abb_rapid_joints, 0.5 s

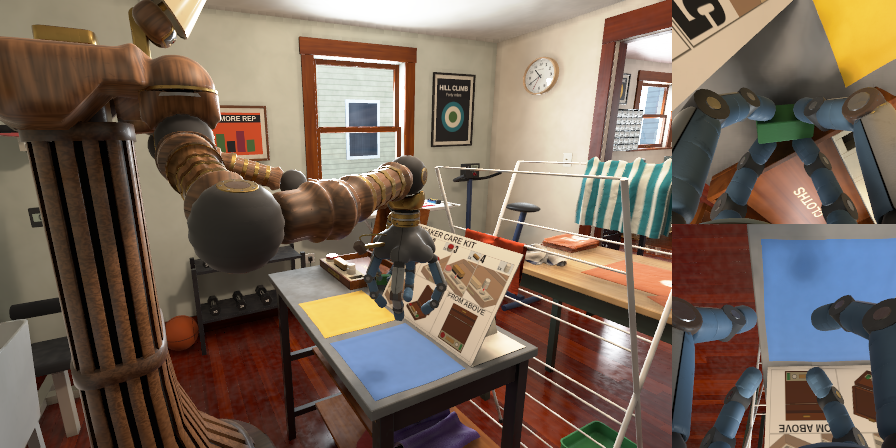R joints 96 77 -93 123 78 -95 -12, 465 -529 192, -1 0 -100, 78 63 -1, 75, tips 0 -48 179, 48 0 179, 0 47 179, -47 0 179. L joints -2 69 -81 50 72 -93 63, 743 -85 53, -16 9 -98, -97 -22 14, 33, tips 0 26 178, 26 1 178, -1 -26 178, -27 -1 178. Torso joints 416. Base. Camera -6 -1088 539, 47 86 -22, 87 -49 -3
T_ROB_R: MoveAbsJ [95.7,77.3,-92.7,123.4,77.9,-95.2,-11.5], vmax, fine, tool0;
T_ROB_R: g_MoveTo 75.5;
T_ROB_R: Set_thumb [0.0,-47.7,178.9];
T_ROB_R: Set_index [47.5,0.0,178.5];
T_ROB_R: Set_middle [0.0,47.4,178.5];
T_ROB_R: Set_ring [-47.3,0.0,178.5];
T_ROB_L: MoveAbsJ [-1.8,69.1,-81.2,49.7,72.4,-92.7,63.4], vmax, fine, tool0;
T_ROB_L: g_MoveTo 33.3;
T_ROB_L: Set_thumb [0.0,26.5,178.0];
T_ROB_L: Set_index [26.0,1.1,177.8];
T_ROB_L: Set_middle [-1.3,-26.4,177.9];
T_ROB_L: Set_ring [-27.1,-1.0,178.0];
Set_torso [415.6];
Set_base [0.0,0.0,0.0];

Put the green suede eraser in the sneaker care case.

T_ROB_R: MoveAbsJ [95.7,77.3,-92.7,123.4,77.9,-95.3,-11.6], vmax, fine, tool0;
T_ROB_R: g_MoveTo 75.4;
T_ROB_R: Set_thumb [0.0,-47.8,178.9];
T_ROB_R: Set_index [47.8,0.0,178.6];
T_ROB_R: Set_middle [0.0,47.7,178.6];
T_ROB_R: Set_ring [-47.6,0.0,178.6];
T_ROB_L: MoveAbsJ [14.8,66.1,-80.0,76.2,72.9,-100.1,92.0], vmax, fine, tool0;
T_ROB_L: g_MoveTo 18.0;
T_ROB_L: Set_thumb [0.0,19.7,175.1];
T_ROB_L: Set_index [17.2,-1.8,174.0];
T_ROB_L: Set_middle [1.9,-16.5,174.0];
T_ROB_L: Set_ring [-17.3,3.3,173.1];
Set_torso [414.6];
Set_base [0.0,0.1,0.0];
